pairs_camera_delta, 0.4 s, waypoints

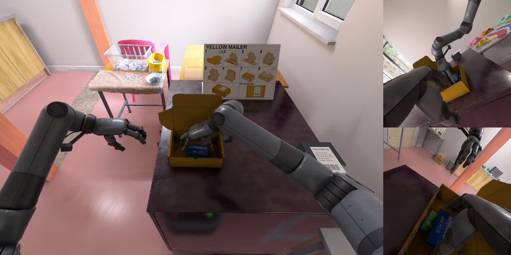R 24 85 705, 0 70 71, -99 -10 9, 96, tips 16 -12 122, 29 102 125, 6 106 124, -13 40 66. L -216 58 617, 37 60 71, -91 39 15, 72, tips 17 -3 123, 28 -91 125, 6 -91 125, -13 -41 67. Base. Head 0 46. Camera 1477, 0 -70 -72

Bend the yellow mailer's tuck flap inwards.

R: position x=+15 y=-72 z=-102 rotation rx=+3.5 ry=+9.1 rz=+21.9 thumb thumb_x=+0 thumb_y=+0 thumb_z=+0 index index_x=+0 index_y=+3 index_z=-1 middle middle_x=+0 middle_y=+0 middle_z=+0 ring ring_x=+0 ring_y=+0 ring_z=+0 | L: position x=+0 y=+0 z=+0 grip=+1 index index_x=+0 index_y=+0 index_z=+0 middle middle_x=+0 middle_y=+1 middle_z=+0 ring ring_x=+0 ring_y=+0 ring_z=+0 | base forward=+0 left=+0 turn_left=+0.0
